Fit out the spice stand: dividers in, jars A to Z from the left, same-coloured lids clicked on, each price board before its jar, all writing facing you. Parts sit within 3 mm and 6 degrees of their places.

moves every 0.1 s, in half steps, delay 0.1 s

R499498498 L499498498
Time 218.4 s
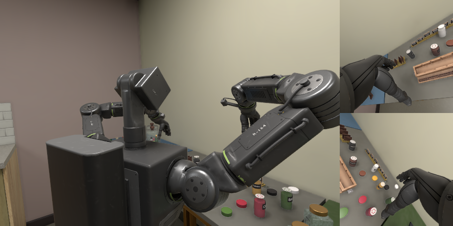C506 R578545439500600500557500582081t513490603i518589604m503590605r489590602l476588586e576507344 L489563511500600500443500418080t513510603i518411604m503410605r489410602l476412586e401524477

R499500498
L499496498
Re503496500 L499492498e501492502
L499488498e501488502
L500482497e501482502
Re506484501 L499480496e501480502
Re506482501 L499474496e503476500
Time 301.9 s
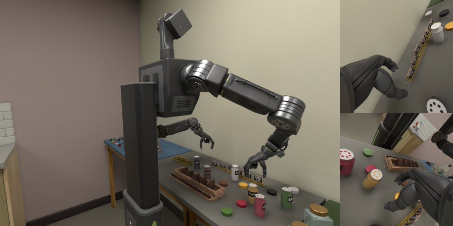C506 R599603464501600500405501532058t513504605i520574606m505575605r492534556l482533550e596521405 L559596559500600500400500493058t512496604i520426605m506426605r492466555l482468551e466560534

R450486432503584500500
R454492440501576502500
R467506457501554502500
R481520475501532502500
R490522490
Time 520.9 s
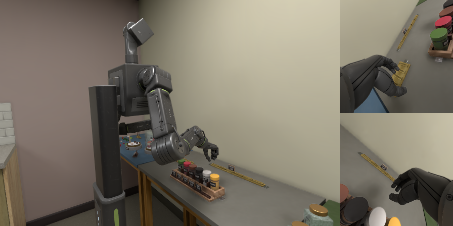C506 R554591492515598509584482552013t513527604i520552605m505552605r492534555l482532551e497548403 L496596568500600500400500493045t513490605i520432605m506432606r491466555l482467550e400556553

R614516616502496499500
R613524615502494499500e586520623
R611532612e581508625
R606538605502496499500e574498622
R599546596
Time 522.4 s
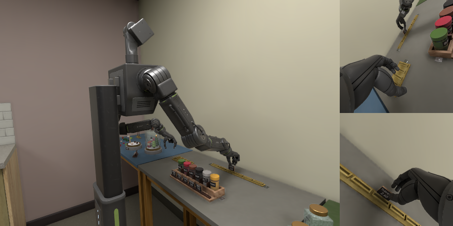C506 R594618532516598511581481556012t513527604i520552605m505552605r492534555l482532551e525552458 L496597568500600500400500493045t513490605i520432605m506432606r491466555l482467550e400556553

hold
hold
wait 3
R498500497500498500500t500502500i500498500m500498500
R498502497t500504500i500495500m500496500
Rt500504500i500495500m500496500
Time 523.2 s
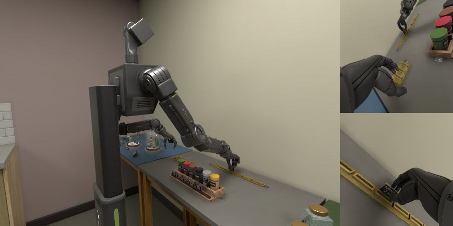C506 R594621532516598511581481556012t513527604i520552605m505551605r492534555l482532551e525552461 L496597568500600500400500493045t513490605i520432605m506432606r491466555l482467550e400556553

Rt500504500i500495500m500496500
Rt500504500i500494500m501496500
Rt500504500i500494500m501495500
Rt500499500i500496500m500495500
Rt501513495i498493497m499495497r500500499l500501499
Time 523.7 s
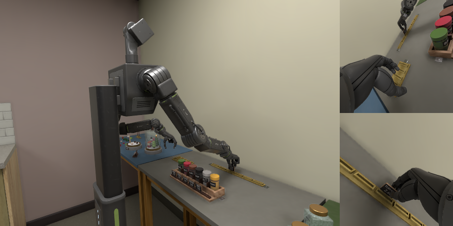C506 R594621532516598511580481557002t513531605i521545606m506546606r492534555l482532551e525552461 L496597568500600500400500493045t513490605i520432605m506432606r491466555l482467550e400556553

Rt503527486i496487493m498490493r500500498l500500498
Rt506537477i495484490m499486489r500500497
Rt506536478l501500498
Rt506534479i495482490r500500498l501500498
Rt505533480m500484490r500500498
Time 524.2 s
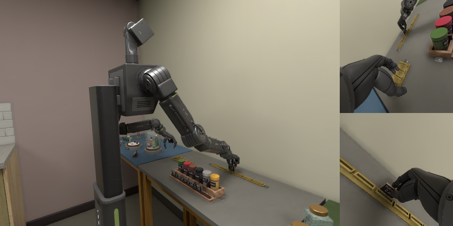C506 R594621532516598511580481557000t512533604i520544605m503544604r492534553l482532549e525552461 L496597568500600500400500493045t513490605i520432605m506432606r491466555l482467550e400556553

Ri495481490r500500498l500500498
hold
R498498497m499484491r500500498l500500498
hold
hold
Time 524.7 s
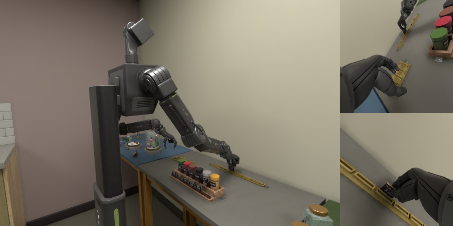C506 R594621532516598511580481557000t513534603i520544605m505545604r492534550l482533546e525552460 L496597568500600500400500493045t513490605i520432605m506432606r491466555l482467550e400556553

Rm499484490r499501498l500501498
R499498498
hold
hold
Rr500501500l502499504
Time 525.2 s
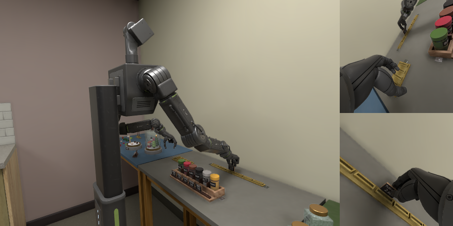C506 R594621532516598511580481557000t513534603i520544605m505545605r491534548l482534543e525552460 L496597568500600500400500493045t513490605i520432605m506432606r491466555l482467550e400556553

hold
Rl501498504
Rl501498503
Rl501498503
Rr500500499l502498503
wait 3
R499486498
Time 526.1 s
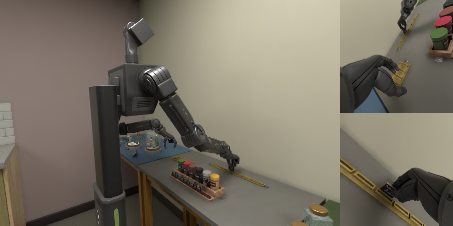C506 R594621532516598511580481557000t513534603i520544605m505545605r492535548l484529550e525552460 L496597568500600500400500493045t513490605i520432605m506432606r491466555l482467550e400556553

R496474495
R484460479
R467452457500500497500
R445446429502500496500
R427442405504500495500
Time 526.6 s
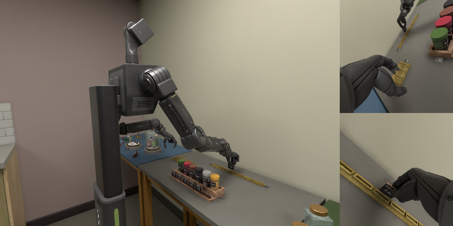C506 R592616529516598511580480556000t513534603i520544605m505545605r492535547l484529551e524553454 L496597569500600500400500493045t513490605i520432605m506432606r491466555l482467550e400556553

R415440389504500495500e442510348
R409440381504500495500
R408440379504500495500
R406440378504500495500
R408442379504500495500
